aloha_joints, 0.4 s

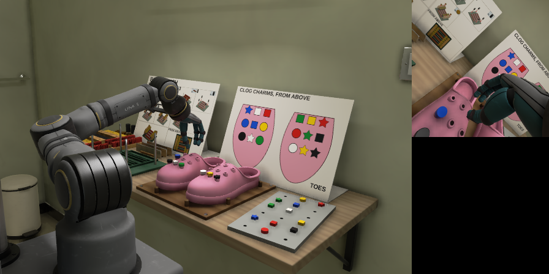R joints -85 88 -106 92 94 63 -9, 542 262 122, 11 0 -99, 99 1 11, 25, tips 12 20 105, 20 58 106, 6 58 105. Torso joints 531. Base. Camera -238 -530 420, 71 67 -24, 69 -72 3
[-1.480, 1.537, -1.851, 1.613, 1.639, 1.102, -0.162, 0.31, 0.012, 0.020, 0.105, 0.020, 0.058, 0.106, 0.006, 0.058, 0.105, 0.531, 0.000, 0.000, 0.000]

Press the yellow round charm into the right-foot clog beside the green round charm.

[-1.240, 1.441, -1.803, 1.634, 1.732, 1.144, -0.465, 0.31, 0.012, 0.020, 0.105, 0.020, 0.058, 0.106, 0.006, 0.058, 0.105, 0.531, 0.000, 0.000, 0.000]
